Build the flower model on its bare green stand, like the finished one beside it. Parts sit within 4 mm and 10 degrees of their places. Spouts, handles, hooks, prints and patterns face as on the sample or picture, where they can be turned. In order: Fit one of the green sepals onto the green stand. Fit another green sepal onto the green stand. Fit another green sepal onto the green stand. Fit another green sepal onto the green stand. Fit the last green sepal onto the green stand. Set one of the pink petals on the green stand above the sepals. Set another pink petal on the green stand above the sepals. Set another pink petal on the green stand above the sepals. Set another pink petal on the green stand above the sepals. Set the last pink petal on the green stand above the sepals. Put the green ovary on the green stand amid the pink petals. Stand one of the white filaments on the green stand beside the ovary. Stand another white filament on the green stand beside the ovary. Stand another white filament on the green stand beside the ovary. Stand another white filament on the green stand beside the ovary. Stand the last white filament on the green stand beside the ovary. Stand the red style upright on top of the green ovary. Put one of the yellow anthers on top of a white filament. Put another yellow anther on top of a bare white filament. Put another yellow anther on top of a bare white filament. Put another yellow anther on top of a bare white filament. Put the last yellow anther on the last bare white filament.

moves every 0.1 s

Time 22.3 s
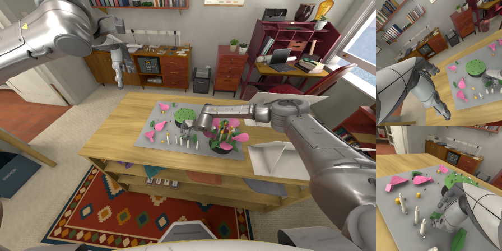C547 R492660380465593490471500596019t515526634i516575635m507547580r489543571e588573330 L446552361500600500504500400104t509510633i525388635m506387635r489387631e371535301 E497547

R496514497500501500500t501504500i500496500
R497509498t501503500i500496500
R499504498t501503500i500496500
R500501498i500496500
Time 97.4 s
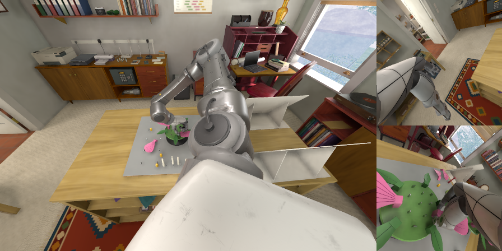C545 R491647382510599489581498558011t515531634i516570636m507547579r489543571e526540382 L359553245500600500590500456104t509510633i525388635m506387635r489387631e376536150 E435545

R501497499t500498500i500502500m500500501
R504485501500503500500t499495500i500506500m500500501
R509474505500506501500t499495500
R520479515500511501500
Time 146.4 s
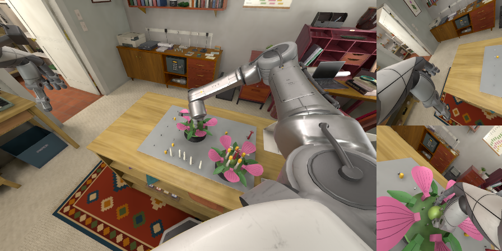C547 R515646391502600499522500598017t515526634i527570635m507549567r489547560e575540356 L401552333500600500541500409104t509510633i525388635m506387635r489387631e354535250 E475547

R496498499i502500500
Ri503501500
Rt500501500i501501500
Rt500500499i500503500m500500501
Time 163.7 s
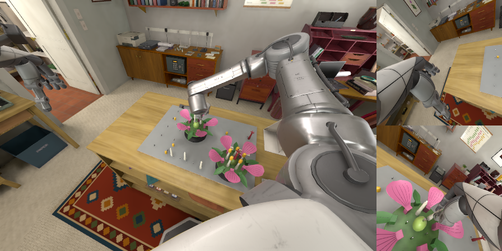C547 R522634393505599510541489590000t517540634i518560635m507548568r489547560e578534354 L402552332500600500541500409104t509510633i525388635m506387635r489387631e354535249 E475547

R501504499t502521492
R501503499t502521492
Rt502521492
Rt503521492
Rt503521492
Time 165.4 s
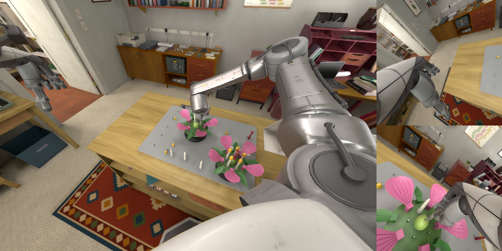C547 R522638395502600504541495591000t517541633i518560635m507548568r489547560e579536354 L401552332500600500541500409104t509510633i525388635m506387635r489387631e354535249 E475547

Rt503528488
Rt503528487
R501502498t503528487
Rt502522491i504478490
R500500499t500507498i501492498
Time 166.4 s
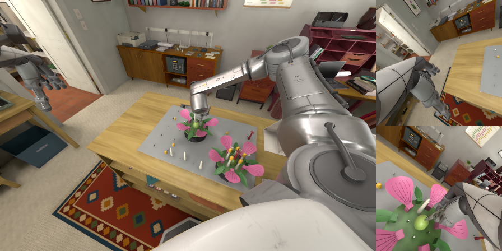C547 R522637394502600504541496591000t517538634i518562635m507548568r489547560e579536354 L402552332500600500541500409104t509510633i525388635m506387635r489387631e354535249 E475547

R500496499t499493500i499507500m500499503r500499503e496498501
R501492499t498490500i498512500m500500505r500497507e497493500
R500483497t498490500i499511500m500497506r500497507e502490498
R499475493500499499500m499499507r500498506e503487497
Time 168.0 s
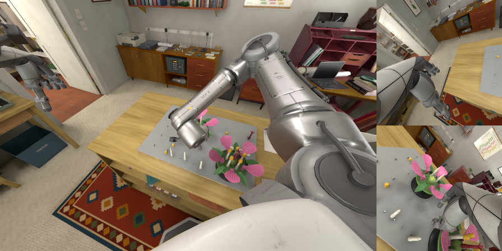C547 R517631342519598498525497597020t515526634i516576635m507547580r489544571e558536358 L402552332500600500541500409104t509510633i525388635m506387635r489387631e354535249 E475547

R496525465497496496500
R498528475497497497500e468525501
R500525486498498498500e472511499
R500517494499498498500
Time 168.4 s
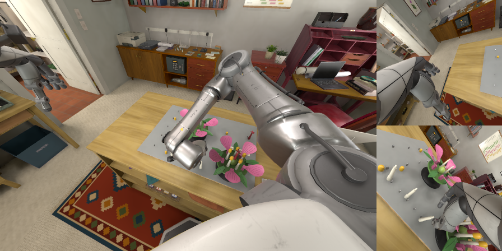C547 R516643328525597496520499598020t515526634i516576635m507547580r489544571e543547359 L402552332500600500541500409104t509510633i525388635m506387635r489387631e354535249 E475547

R500508498
R501502499
R501500499
hold
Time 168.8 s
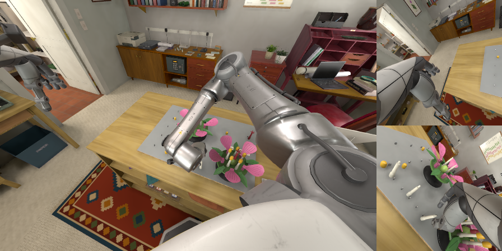C547 R516645328526596496519500598020t515526634i516576635m507547580r489544571e541548359 L402552332500600500541500409104t509510633i525388635m506387635r489387631e354535249 E475547

R501501499i500499500
R504508499t501504500i500496500
R507515499
R508518499i500495500
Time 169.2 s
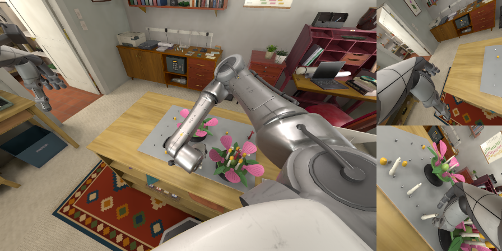C547 R517648328526596495519500598015t515529634i517573635m507547580r489544571e542551359 L402552332500600500541500409104t509510633i525388635m506387635r489387631e354535249 E475547

R506517499t501503500i500495500
R504513499i500495500
R503507499t500503500i500495500
R502503499i500495500
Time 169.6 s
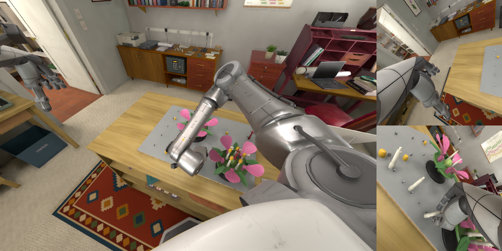C547 R518654328526596495519500598009t516532634i517567635m507547580r489544571e542555358 L402552332500600500541500409104t509510633i525388635m506387635r489387631e354535249 E475547

Rt500503500i500495500
Ri501495500
Rt501503500i501495500
Rt501503501i501495500
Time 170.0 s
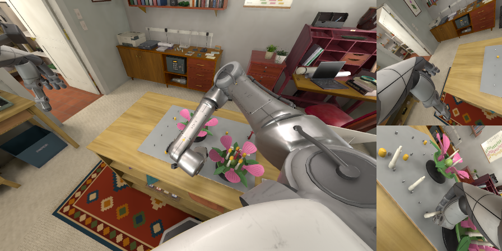C547 R518655328526597495519500598003t516535634i518561636m507547580r489544571e542556358 L402552332500600500541500409104t509510633i525388635m506387635r489387631e354535249 E475547

Rt500503501i500495500
Ri500497500
Rt500508497i501491496m500500499r500500499
R501499499t501517494i503484493m500500496r500500497
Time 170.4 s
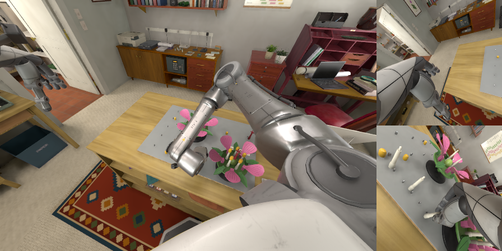C547 R518654328526597495519500598001t516536635i517559636m507547580r489544571e542555358 L402552332500600500541500409104t509510633i525388635m506387635r489387631e354535249 E475547

R501495499t502523490i504478489
R501484499t502522491i504479490m500500497r500500497
R501472500t502522491i504478490m500500497r500500497
R500460503501500500500t502522492m500500497r500500497
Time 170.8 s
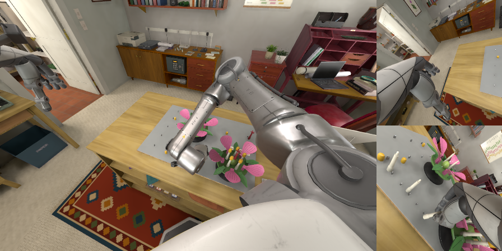C547 R519648328526597496519500598000t516538634i518557635m507548575r489544567e543550359 L402552332500600500541500409104t509510633i525388635m506387635r489387631e354535249 E475547

R499453508t502522492m500500497r500500497
R497453516502500500500t502522492m500500497r500501497
R495456524t502522492m500500497r500501497
R494462532502500499500t502522492m500500497r500501497
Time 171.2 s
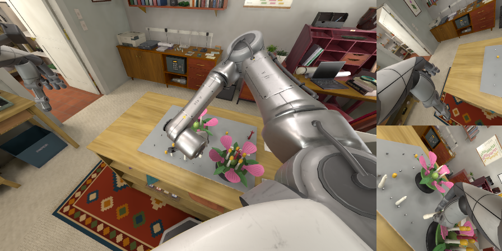C547 R517631333525597498518498598000t516538634i518557635m507548572r489544563e550531358 L402552332500600500541500409104t509510633i525388635m506387635r489387631e354535249 E475547

R493469539t502522492m500500497r500501498
R491477544502501499500t502522492m500501497r500501499
R490482547t502522492r500502499
R490487549502500500500t502522492
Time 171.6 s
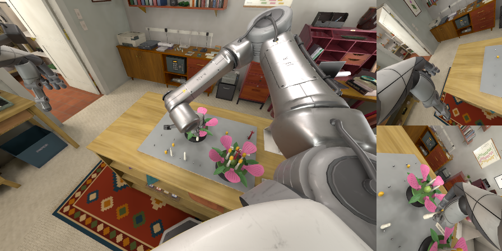C547 R513618353527596499519495598000t516538634i518557635m507549568r489546561e559520355 L402552332500600500541500409104t509510633i525388635m506387635r489387631e354535249 E475547

R490491549503499500500t502522492
R490496549t502522492
R490501549503500500500t502522492e496504502
R491509548t502522492e491510504
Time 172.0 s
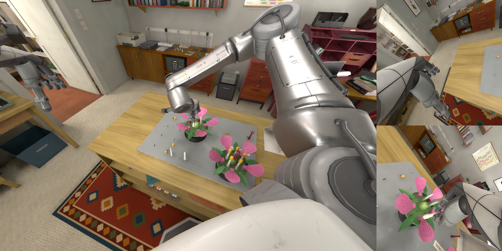C547 R509616372528596501519493598000t516538634i518557635m507549568r489547560e561519354 L402552332500600500541500409104t509510633i525388635m506387635r489387631e354535249 E475547

R491518544503500501500t502522492e487515505
R493527532503500501500t502522492e485521506
R496531520503499500500t502522492e486526507
R499528509t502522492e489524506
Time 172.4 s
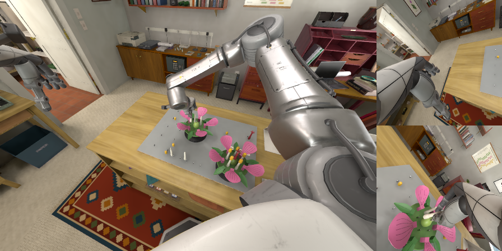C547 R506626390528596504519490598000t516538634i518557635m507549568r489547560e556526356 L402552332500600500541500409104t509510633i525388635m506387635r489387631e354535248 E475547

R500521501t502522492e491518504
R500511498t502522492e494511502
R500504498t502523492e496506501
Rt502523492e497502500
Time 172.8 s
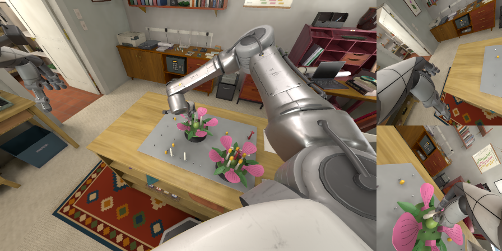C547 R505632391528596505519489598000t516538634i518557635m507549568r489547560e554531357 L402552332500600500541500409104t509510633i525388635m506387635r489387631e354535248 E475547

Rt502522491
Rt501522491
Rt501522491
R502501498t501522492
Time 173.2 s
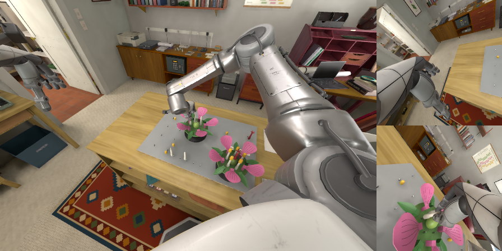C547 R505632391528596505519489598000t517538634i518557635m507549568r489547560e554530357 L402552332500600500541500409104t509510633i525388635m506387635r489387631e354535248 E475547

R503503499t501522492
R502503499t501522492
R501503499t501522492
R501504499t501522491
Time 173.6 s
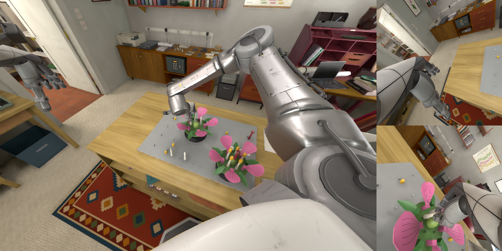C547 R506633391528596505519489598000t516538634i518557635m507549568r489547560e554531357 L402552332500600500541500409104t509510633i525388635m506387635r489387631e354535249 E475547

R501504499t501522491
R501502499t501522491
Rt501522492
Rt501522492
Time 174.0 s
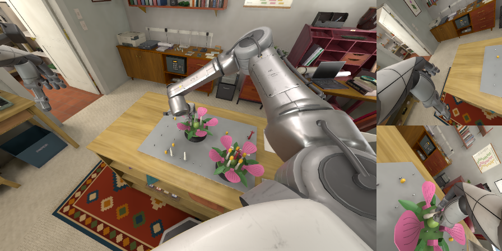C547 R506634391528596505519489598000t516538634i518557635m507549568r489547560e554532358 L402552332500600500541500409104t509510633i525388635m506387635r489387631e354535249 E475547

Rt501522492
Rt501522492
R501499500t501522492
R501497500t501522492
R501498500t501522492
R501500499t501523492
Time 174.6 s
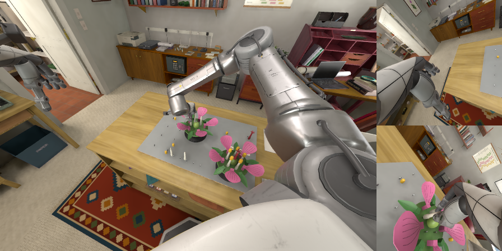C547 R506634391528596505519489598000t516537634i518557635m507549568r489547560e554531357 L402552332500600500541500409104t509510633i525388635m506387635r489387631e354535248 E475547

R500502499t501523492
R500504499t501522491
R501504499t501522491
Rt501522491
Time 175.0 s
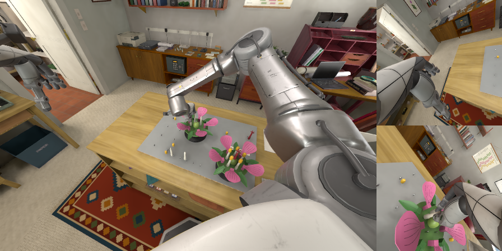C547 R506635392528596506519489598000t516538634i518557635m507549568r489547560e554532358 L402552332500600500541500409104t509510633i525388635m506387635r489387631e354535249 E475547

Rt501522492
Rt501522492
R502503499t501526490i505475488
R503507501497500501500t502529488i506472486
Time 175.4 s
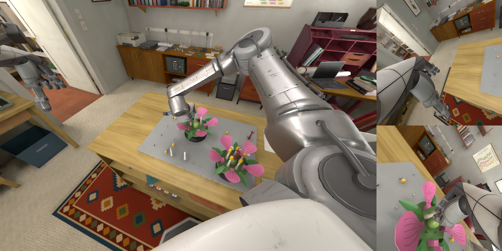C547 R506635392527596505518490598000t517538634i518557635m507549568r489547560e554532358 L402552332500600500541500409104t509510633i525388635m506387635r489387631e354535249 E475547

R503510503494500502500t502530487i506471485
R503512503495500502500t502529488
R503514500t502529488
R503514499t503529488
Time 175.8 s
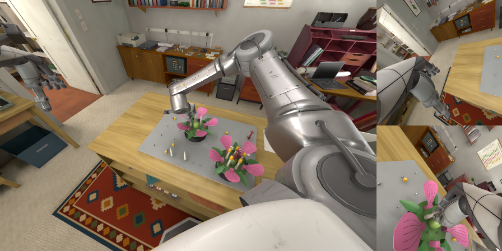C547 R506637393525597500519495598000t517538633i518557635m507549568r489547560e555534359 L401552332500600500541500409104t509510633i525388635m506387635r489387631e354535250 E475547

R503514499t503529488
R503513499t503529488
Rt503529488
R503507498t503529488
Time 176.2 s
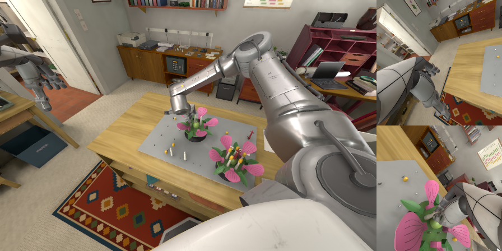C547 R506638393525597500519495598000t517538633i518557635m507549568r489547560e555534359 L401552332500600500541500409104t509510633i525388635m506387635r489387631e354535250 E475547

R503504498t503529488
Rt503529487i506470484
Rt503529487
R502504498t503529488
Rt503529488
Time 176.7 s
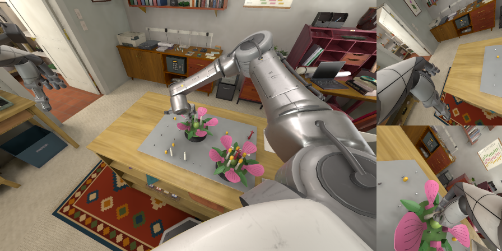C547 R506637393525597500519495598000t517538633i518557635m507549568r489547560e555534358 L402552332500600500541500409104t509510633i525388635m506387635r489387631e354535249 E475547

Rt502522491i504477489
R502503499t500508498i501492497
R502502499t500499500i499500500
Ri500501500
hold
R502501498t500500499i500501500
R502499498t500498500i500503500
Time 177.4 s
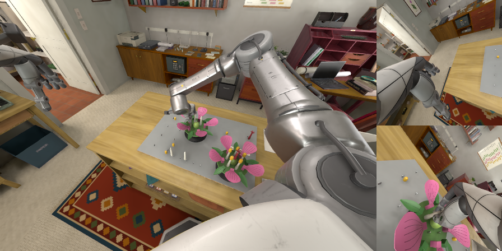C547 R506638392525597500519495598002t516536633i518560636m507549568r489547560e556534358 L402552332500600500541500409104t509510633i525388635m506387635r489387631e354535249 E475547

R501497499t499493500i499509499m500499503r500498503
R501493499t498490501i498514499m500499505r500497507
R500483497500501501500t498489501i498513500m500499508r500497507
R497474493501502502500t499494500r500499506
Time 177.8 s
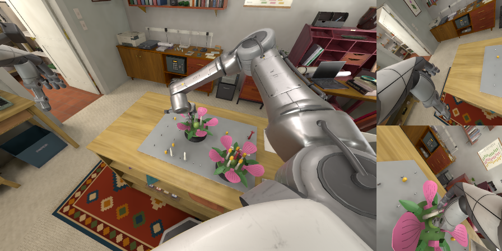C547 R506634392525597500519495598017t515526634i516573635m507547573r489544566e557532357 L402552332500600500541500409104t509510633i525388635m506387635r489387631e354535248 E475547

R490472482501503503500t500498500m499501504r500500504
R482474470501503504500t500501500m499500502r500500503
R477483462500504505500m500500502
R474491458500504505500m500500502
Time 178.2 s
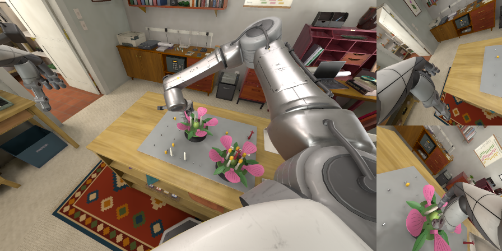C547 R499624381518598500524495597020t514525634i516576635m507547577r489544571e555526357 L402552332500600500541500409104t509510633i525388635m506387635r489387631e354535249 E475547

R474498457500504505500m500500502
R474502457500505505500m500500502
R475507458500505505500m500500502
R475512459500504505500
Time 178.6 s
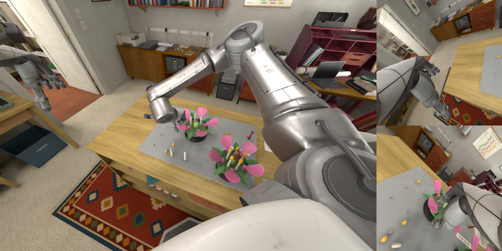C547 R487625363511599500531496595020t514525634i516576635m507547579r489544571e543529357 L402552332500600500541500409104t509510633i525388635m506387635r489387631e354535249 E475547

R477520461500504506500
R480527466500504506500
R487532476500504505500
R493533486500503504500
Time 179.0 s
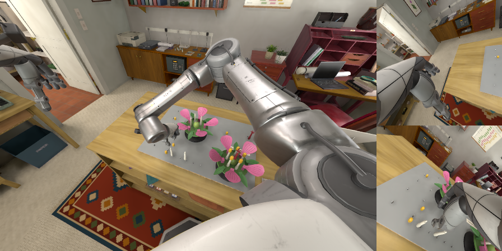C547 R478636350503600501537498593020t514525634i516576635m507547580r489544571e531540357 L402552332500600500541500409104t509510633i525388635m506387635r489387631e355535249 E475547

R498527493500502503500
R501519497500501502500
R502509499
R501502499500500501500
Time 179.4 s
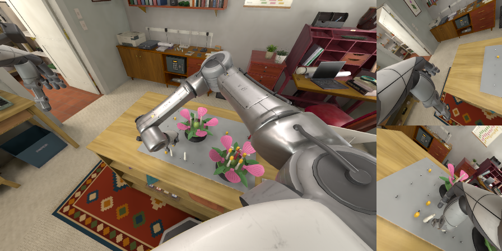C547 R477645348501600500539499592020t514525634i516576635m507547580r489544571e529547356 L402552332500600500541500409104t509510633i525388635m506387635r489387631e355535249 E475547

R501499499
hold
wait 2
R502499500
hold
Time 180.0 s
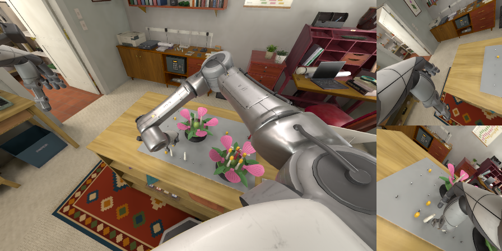C547 R477645348500600500539500592020t514525634i516576635m507547580r489544571e529547357 L402552332500600500541500409104t509510633i525388635m506387635r489387631e355535249 E475547

hold
hold
R501508500t500503500i500496500
R502516499t501505500i500495500
R502519499i500495500
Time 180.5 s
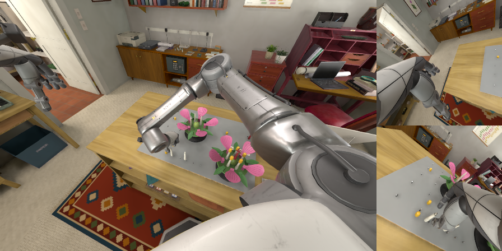C547 R477648348500600500539500592016t515528634i516573635m507547580r489544571e529549357 L402552332500600500541500409104t509510633i525388635m506387635r489387631e354535249 E475547

R502517500t501504500i501495500
R501512499t501504500i501495500
R501507499i500495500
R501503499t501504500i500495500
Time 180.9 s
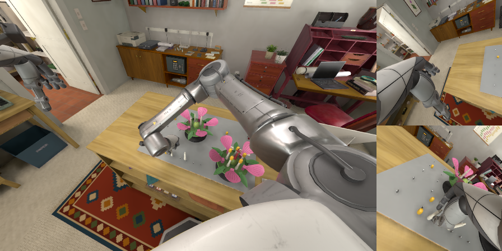C547 R477654348500600500539500592008t516533634i517567636m507547580r489544571e528553356 L402552332500600500541500409104t509510633i525388635m506387635r489387631e355535249 E475547

Rt500504500i500495500
Rt501504500i501495500
Rt501504500i501495500
Rt501504500i501495500
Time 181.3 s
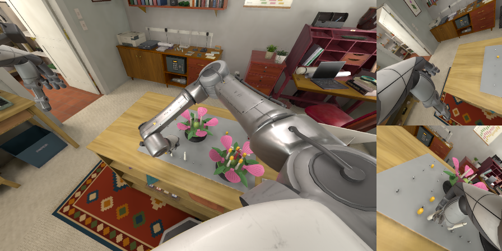C547 R477654348500600500539500592001t516537634i518562636m507547580r489544571e527554356 L402552332500600500541500409104t509510633i525388635m506387635r489387631e355535249 E475547

Rt500500499i500498500
Rt501508497i501491496m500500499r500500499
Rt502517494i503483492m500500496r500500497
R501498500t502523492i504479490
